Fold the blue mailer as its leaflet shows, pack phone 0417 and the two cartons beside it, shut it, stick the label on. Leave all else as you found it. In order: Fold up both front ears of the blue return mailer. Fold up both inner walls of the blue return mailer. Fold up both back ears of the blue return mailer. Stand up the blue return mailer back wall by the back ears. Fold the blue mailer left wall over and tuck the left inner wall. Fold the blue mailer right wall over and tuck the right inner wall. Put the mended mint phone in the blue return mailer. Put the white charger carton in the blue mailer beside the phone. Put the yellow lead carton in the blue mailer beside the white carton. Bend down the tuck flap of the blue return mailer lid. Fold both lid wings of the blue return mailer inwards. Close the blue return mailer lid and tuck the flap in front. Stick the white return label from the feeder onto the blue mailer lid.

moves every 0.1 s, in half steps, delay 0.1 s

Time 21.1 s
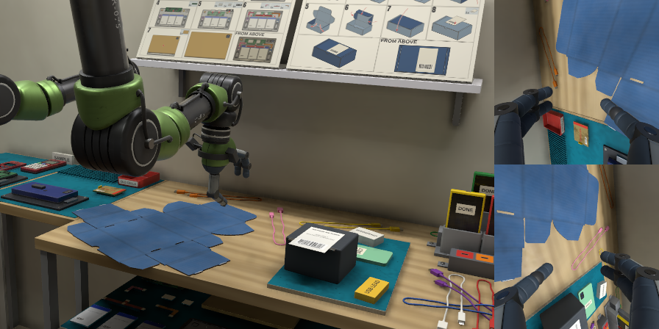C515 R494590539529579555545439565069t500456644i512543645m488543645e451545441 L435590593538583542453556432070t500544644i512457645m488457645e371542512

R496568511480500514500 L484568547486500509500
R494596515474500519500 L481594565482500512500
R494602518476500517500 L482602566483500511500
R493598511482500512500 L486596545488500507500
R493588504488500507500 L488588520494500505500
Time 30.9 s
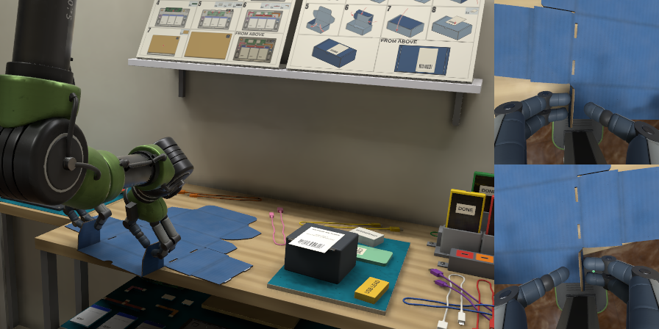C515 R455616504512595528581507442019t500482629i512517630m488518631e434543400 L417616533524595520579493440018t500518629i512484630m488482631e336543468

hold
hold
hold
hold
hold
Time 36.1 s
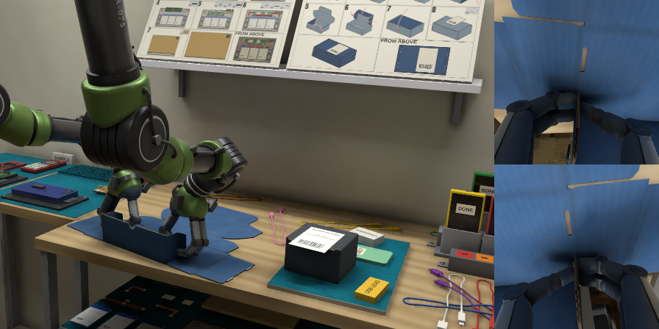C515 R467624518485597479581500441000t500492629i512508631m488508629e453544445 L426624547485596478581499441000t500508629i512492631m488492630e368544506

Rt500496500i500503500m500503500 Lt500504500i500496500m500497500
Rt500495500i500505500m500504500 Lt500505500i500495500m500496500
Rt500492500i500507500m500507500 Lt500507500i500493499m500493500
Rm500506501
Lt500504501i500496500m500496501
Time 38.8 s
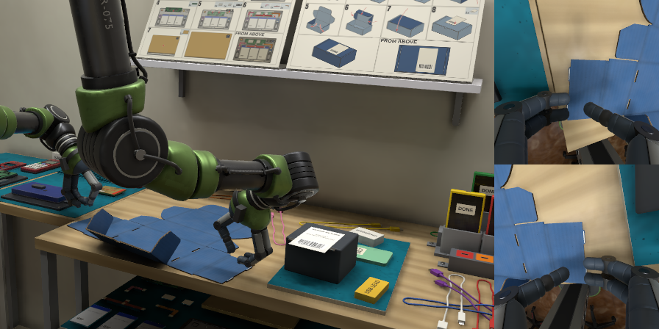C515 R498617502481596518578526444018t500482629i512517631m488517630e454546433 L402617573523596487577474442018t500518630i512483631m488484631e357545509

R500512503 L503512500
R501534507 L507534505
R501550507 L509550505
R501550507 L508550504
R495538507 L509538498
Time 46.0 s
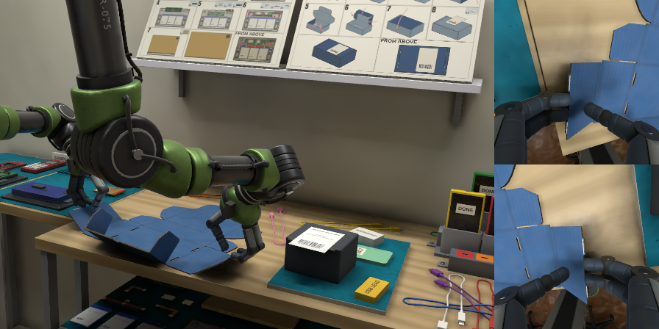C515 R495617506486598515579520442017t500482629i512516629m488517629e453546433 L406617572518598491578480441017t500518630i512485629m488484629e358545507

Ri500497500m500494499 Li500503500
R485496507506498508500i500497500m500494499 L511494491494500492500m500504500
R479484512514498517500i500497501 L520484486486502483500i500502501
R467480522516498523500i500497501m500494500 L533480478484502477500
R454486532515500521500i500498501 L547484472485500479500
R443494544512500518500 L562494462485500481500m500504501
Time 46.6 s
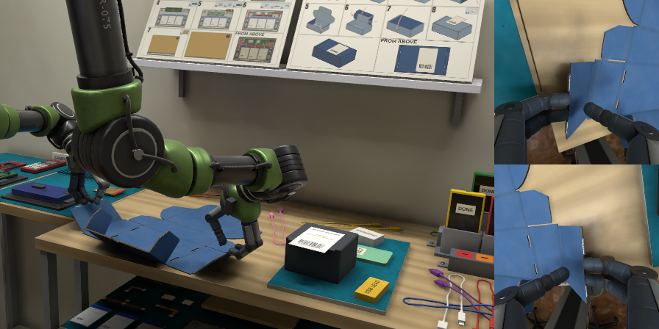C515 R493614508480596520578528444016t500482629i512515629m488516629e453546433 L408614570525596486576472442017t500518630i512485629m488484629e358544508

R436504555512500518500i500502503 L574502458486500483500i500500503
R435516563512500518500i500506505m500501505 L581514457486502483500i500496505m500498505
R439526568514500520500i500509507m500506507 L584524460485500481500i500492507m500493507
R450524562514500517500i500505502m500506505 L574528468486500483500i500492505m500491507
R460522546511500514500i500502499m500506503 L557524474490500485500i500496501m500494504
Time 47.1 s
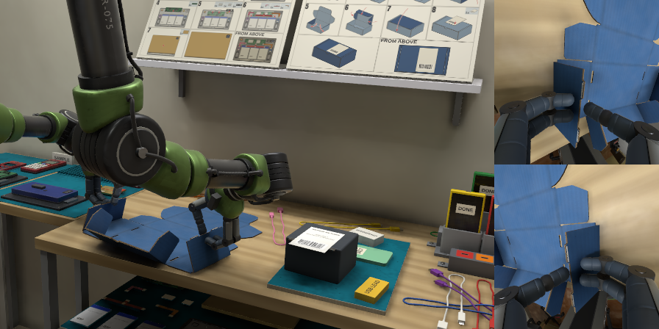C515 R482614517469591527574541447013t500482629i512514630m488511629e454546435 L420613563535591478572459444012t500518630i512488629m488489628e361544508

R471518524i500501499m500505502 L533518481i500499499m500495502
L513510487
R510492487498500494500m500502500 L484492505504500505500
R539476463490500485500 L453476525511500514500
R560482443483502476500m500501499 L429480540519498523500m500500499
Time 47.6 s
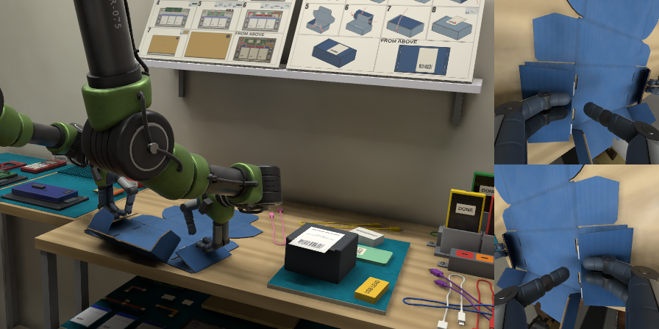C515 R476617525462587532571549449018t500482629i512517631m488518632e455545438 L429617559541587473569451447019t500518630i512483631m488481633e363544511

R566502436480502470500 L420502545524498527500
R551534448483502473500 L437534533522498523500m500501499
R529556469489500480500m500500499 L463558518515500516500m500501499
R511554488494500489500m500499499 L485554504508500509500
L496534501504500505500m500501499
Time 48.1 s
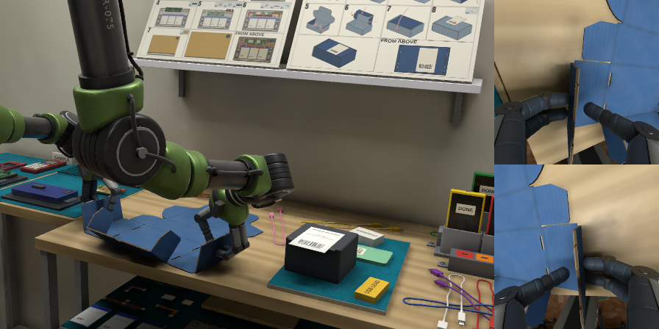C515 R487620514479595522577530444018t500482629i512517631m488518631e453546434 L416620567527595486575470442018t500518630i512483631m488482632e360544508

L500512500
R499502498m500499500
hold
hold
R499500498497500497500t500505500i500495500m500495500 L502498499503500503500t500495500i500505500m500505500
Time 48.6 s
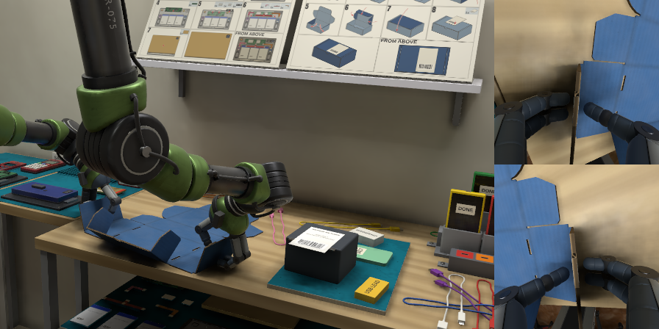C515 R487624514481596521578528444018t500482629i512517631m488517631e454546435 L415624567525596487576472441018t500518630i512483631m488482631e360544509

R501498502496500495500 L504500502504500505500
R501498502495502494500i500495500m500495500 L504500502505500506500t500495500i500505500m500505500
R503498503495502494500t500505500i500495500m500495500 L504498502505500506500t500495500i500505500m500505500
R501498502496502493500t500505500i500495500m500495500 L506498501505500506500t500495500i500505500m500505500
R500496503495500491500i500495500m500495500 L504496499506500508500t500495500i500505500m500505500
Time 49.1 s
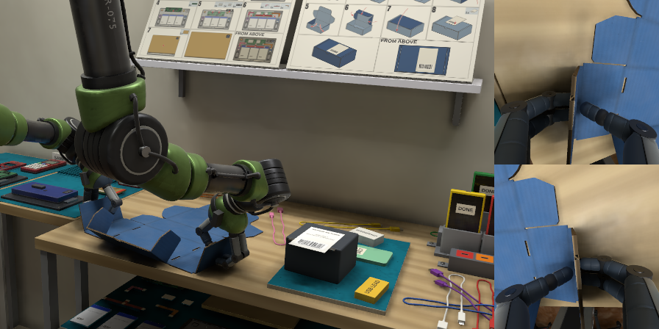C515 R488624514484597518578524443007t500487629i512512631m488512631e454546435 L416624568522597490577476441007t500512630i512489631m488488631e361544508

R495486504489500483500t500505501i500495500m500495500 L507486496511500517500t500495500i500501500m500505500
R491474508481500474500t500501500i500499499m500499499 L511472491519498526500t500499500i500501500m500501500
R485462510476502468500t500505496i500495497m500496497 L515462487524498532500t500494496i500505497m500504497
R480458511474502465500t500511491i500491494m500491494 L517456483526498535500t500489491i500510494m500509494
R476454515474504465500t500514488i500488492m500488492 L520454481526498535500t500485487i500513491m500513491
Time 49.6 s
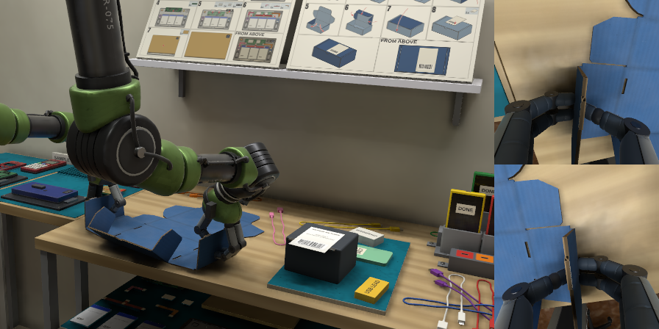C515 R487621515497600509580507441000t500492630i512509631m488509631e451546434 L417621568509600499579492440000t500508630i512491631m488491631e361545504

R471450521474504465500 L528452477528498534500t500486489i500513492m500513492
R463448528476502468500t500512491i500487493m500487493 L536450471525498531500t500488490
R455450534479502471500m500487493 L545452466523498528500t500489491
R448458537481502474500 L552458460519498526500
R445466540484502477500 L554466458516498523500
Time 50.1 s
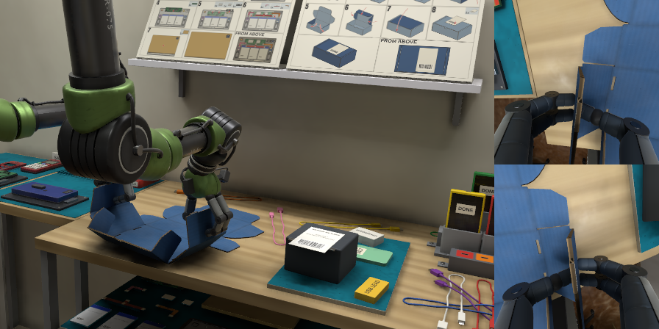C515 R482611519522597490577476441000t500494627i512508630m488508630e448546435 L422611564485597518578523442000t500506628i512491630m488491630e362546498

R459478529 L540478470
R477488516495500494500 L522488482
L506494492501500502500
hold
hold
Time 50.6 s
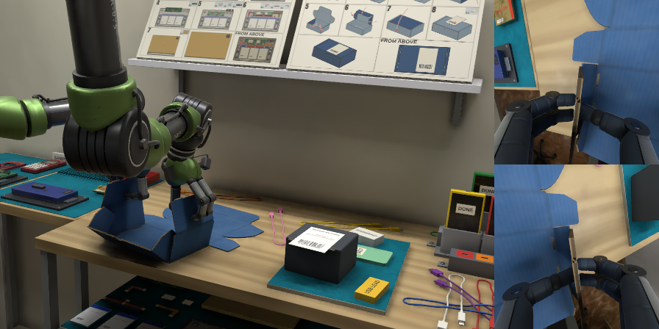C515 R475606524532593482574464443000t500494627i512507630m488508630e448546440 L430606559474593525576536445000t500506628i512492630m488492630e365546498

hold
R514506489508500509500t500506497i500494497m500493497 L483506511494500489500t500494496i500506497m500506497
R529512476514500520500t500500499i500499500m500499500 L469512523486500480500t500499500i500501500m500501500
R540520467521498529500t500499500i500501500m500501500 L457518530479502471500t500501500i500499500m500499500
R542522466525498534500t500498500i500503500m500503500 L457522530476502468500t500502500i500497500m500497500
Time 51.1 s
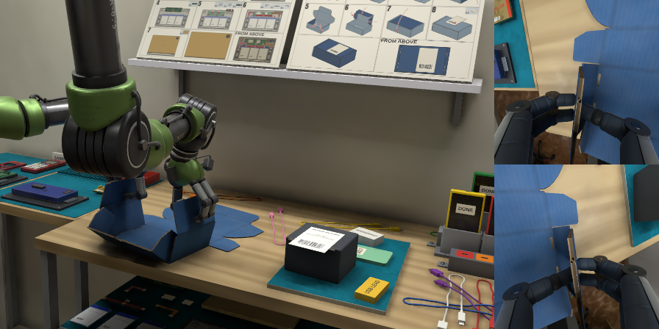C515 R477607523527595485575469442000t500493628i512508631m488508631e448546438 L428607560479595522577531444000t500507628i512492630m488492630e363546498

R537524470527498533500t500497499i500504499m500504499 L460524527475502466500t500503499i500496499m500496499
R535522476527498533500t500492500i500508500m500508500 L467524527475502466500t500508500i500492500m500492500
R535518495523498528500t500492501i500507500 L485518533479502471500t500509500
R540514517517500524500m500504500 L504512543483502476500t500507501i500496500m500496500
R548506543511500517500t500497501i500502500 L528506560489502483500i500499500m500499500
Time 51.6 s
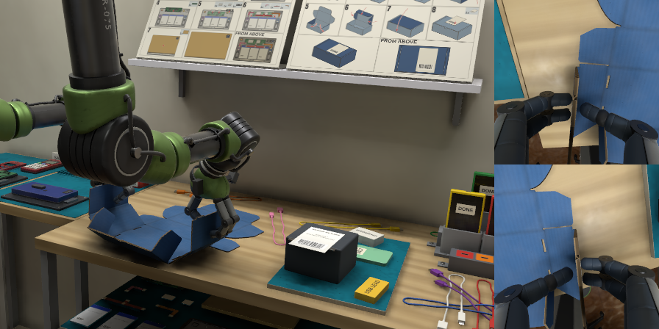C515 R484612518504600503580499440013t500485628i512515630m488515631e449546434 L421612566502600505580501440013t500515628i512484630m488484630e361546501

R555504564509500511500 L544504570491500489500t500501501
R553506571508500509500 L553506571492500491500
R543514565509498511500 L551514559490500488500
R525530547514498520500 L539530535485502481500
R507544528516498526500 L524544514481502477500
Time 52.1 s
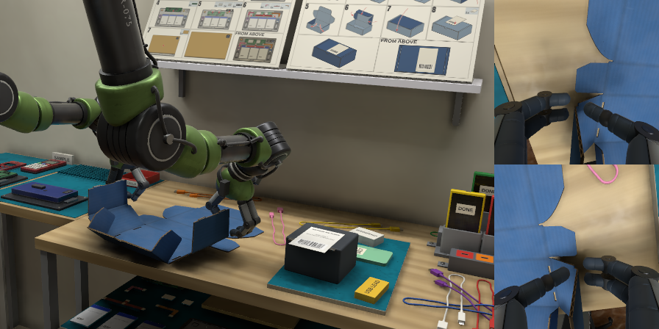C515 R495614530494599511580511441017t500482629i512517631m488516630e460543446 L430614579512599496579488440018t500518629i512483630m488483630e369541517

R498538510513500523500 L511536501485500481500
L505518496491500489500
R497504500 L500504497
hold
hold
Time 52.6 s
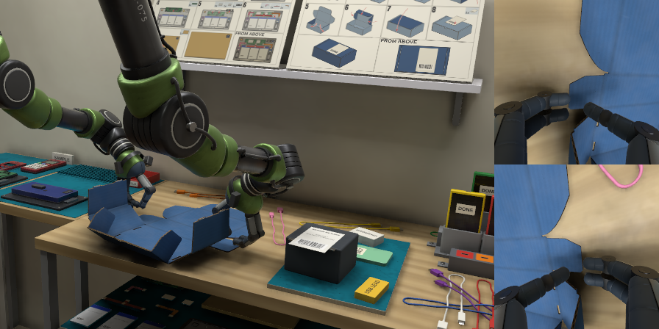C515 R495620534481597518578526443017t500482629i512517631m488516630e467540452 L433620581523597487577474441018t500518629i512483630m488483630e372536527

hold
hold
R500514500 L502514499
R500528503 L503528500
R500534503 L504534499
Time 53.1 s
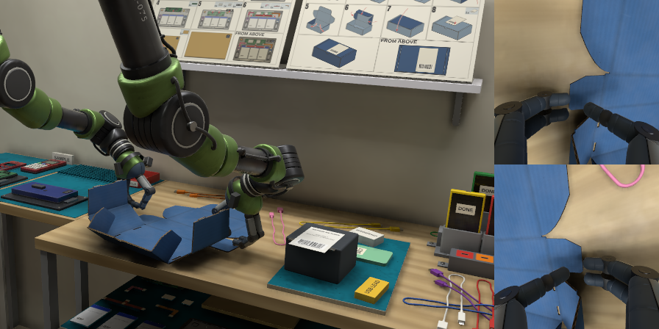C515 R495621534481597518578526443017t500482629i512517631m488516630e467540453 L433622581523597487577474441018t500518629i512483630m488483630e372536528

R498528504 L504528499
R489518506 L508516491
R485506510 L513504487
R481496508 L513496484
R485488507m500500501 L511486486m500500501
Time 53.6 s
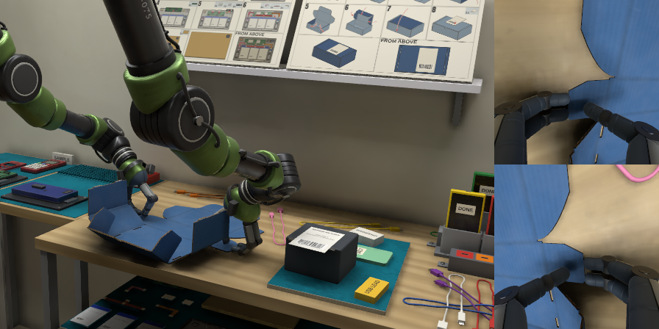C515 R494626536482597518578525443018t500482629i512518631m488518630e469538456 L435626580522597487577474441018t500518629i512483630m488483630e375534531

R485476507 L513476487
R484464508i500496499m500496500 L514464486
R477456513m500494498 L520456481i500506498m500506498
R468454518i500492496m500492497 L527454473i500508497m500508498
R455462527i500490496m500490497 L539462463499500498500i500510496m500510497
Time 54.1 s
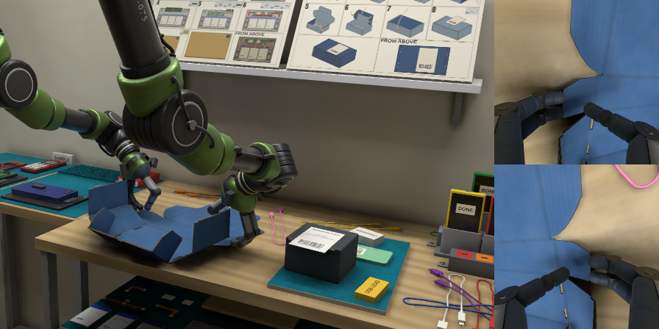C515 R492620538482597518578525442025t500482629i512524633m488524633e467539454 L437620579522597488577475441025t500518629i512476633m488476633e374536527

R442474537i500488495m500487496 L553476454497500497500i500511496m500511497
R431496546508498504500i500487496m500487497 L564498445497500490500i500511497m500512498
R426520548518498506500m500490500 L567520443498502481500i500508500m500508501
R430542544529498510500i500498503m500497504 L561542445499502470500i500501503m500501505
R439548539536498512500i500504504m500503506 L554548453499502464500i500496504m500496505
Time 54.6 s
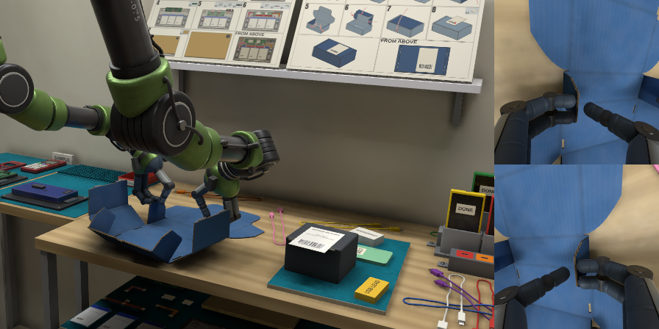C515 R481616546481595523578529445010t500482629i512510626m488510626e463540454 L448616570528595487575470441011t500518629i512490627m488490627e375538521

R458536527532498510500i500506503m500503504 L537538467499502467500i500494502m500496503
R472530510522498508500m500504504 L519530476499502477500i500494502m500496503
R487518503i500504502m500504503 L507516486m500496502
R496504498500500500500m500505502 L501504494500500500500m500496502
R506486495485502494500m500505501 L494486502500498516500
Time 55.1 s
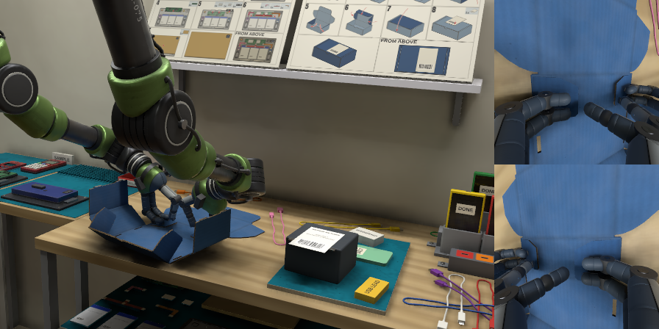C515 R474622551475589538577542452015t500482629i512516630m488513631e462540456 L455622565544589486568457440016t500518630i512484630m488485631e376538521

R512472490470504488500i500501500m500505501 L486472509503496532500m500496501
R523462487462504485500m500504500 L478462518503496542500
R529462479456504484500m500503500 L471462521504496546500
R534470472455502486500 L465470526501498548500m500499499
R540480470454500488500m500500499 L462480529498500548500m500500499
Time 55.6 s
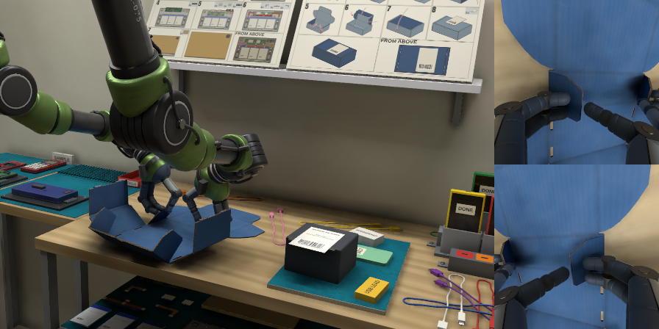C515 R478617548483597517578524443019t500482629i512517631m488518632e461540456 L451617568521597488577476441019t500518630i512483631m488482632e376538519

R538492477454498488500m500499499 L469492528497502547500m500501499
R531502485455496486500m500498499 L478502523498504545500
R521508494456494481500 L488508517503504544500
R513508500459494479500 L496508511505506540500
R504504502472496484500 L499504506506504529500
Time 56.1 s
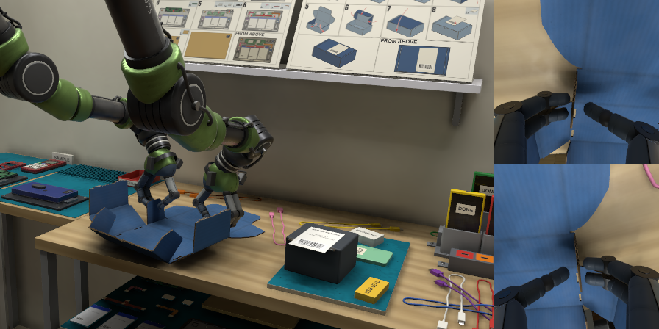C515 R485617544493599484581496441018t500482629i512517631m488517631e465534467 L445617574488599488580502440018t500518630i512483631m488482631e385532527

hold
hold
hold
hold
hold
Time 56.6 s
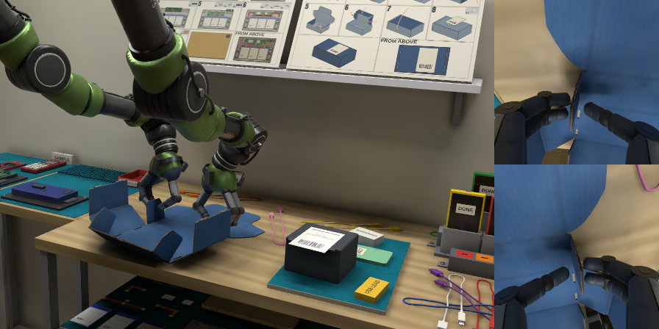C515 R486617544499597475581486443018t500482629i512517631m488517631e466530474 L445617574478597490578511439018t500518630i512483631m488482631e390528530

hold
hold
R500500500
hold
hold
